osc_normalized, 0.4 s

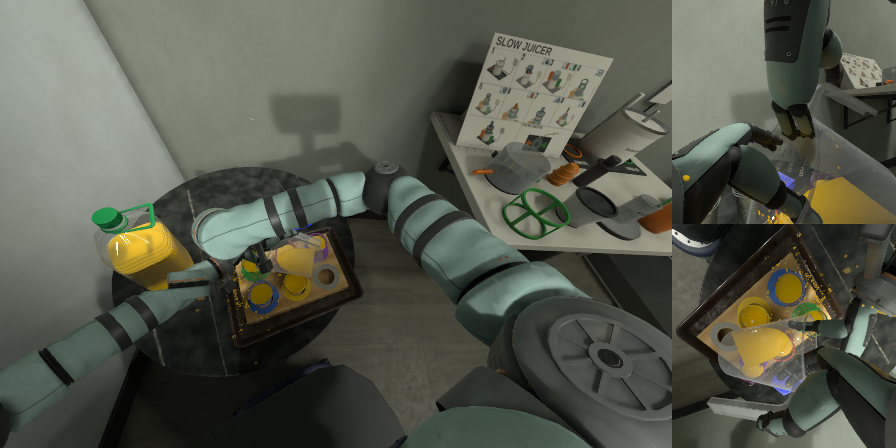R 508 -134 673, 11 -92 -37, 28 38 -88, 45, tips 13 11 105, 19 67 106, 3 70 106. L 530 -92 599, -16 -80 -58, -83 43 -36, 81, tips 12 8 104, 17 -91 103, 3 -93 103. Base. Head -29 39. Camera 246 -41 1171, 42 -37 -83, -45 -88 17

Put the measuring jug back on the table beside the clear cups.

[0.000, 0.000, 0.000, 0.000, 0.000, 0.000, 0.27, 0.000, 0.000, 0.000, 0.000, 0.000, 0.000, 0.000, 0.000, 0.000, 0.000, 0.000, 0.000, 0.000, 0.000, 0.000, -1.00, 0.006, -0.002, 0.000, 0.000, 0.000, 0.000, 0.000, 0.000, 0.000, 0.000, 0.000, 0.000, 0.000, 0.000]
